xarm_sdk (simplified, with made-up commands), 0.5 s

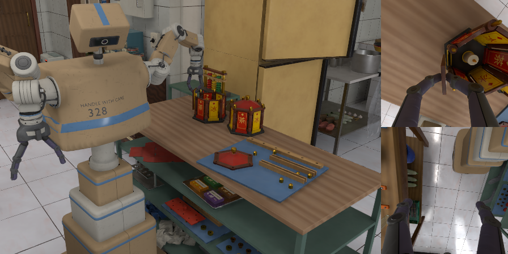R 289 -372 243, 0 0 -100, 0 100 0, 126, tips 0 -74 146, 0 74 147. L -185 719 157, 0 0 -100, 88 47 0, 2, tips 0 9 145, 0 -10 146. Base. Camera 1324 -717 790, -68 63 -38, 68 73 1
right.set_servo_cartesian([289.0, -371.9, 243.3, -180.0, -0.1, 180.0])
right.set_gripper_position(850)
right.move_thumb(0.0, -74.4, 146.1)
right.move_index(0.0, 73.6, 146.7)
left.set_servo_cartesian([-184.6, 718.7, 156.5, -180.0, 0.2, 117.9])
left.set_gripper_position(15)
left.move_thumb(0.0, 8.7, 145.1)
left.move_index(0.0, -10.2, 145.6)
base.move(0.0, 0.0, 0.0)

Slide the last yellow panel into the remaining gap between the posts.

right.set_servo_cartesian([288.9, -372.3, 243.1, -180.0, -0.2, 180.0])
left.set_servo_cartesian([-184.5, 718.8, 145.9, -179.8, 0.0, 118.0])
left.set_gripper_position(0)
left.move_thumb(0.0, -5.1, 138.3)
left.move_index(0.0, 10.7, 134.8)
base.move(-0.2, 0.0, 0.0)
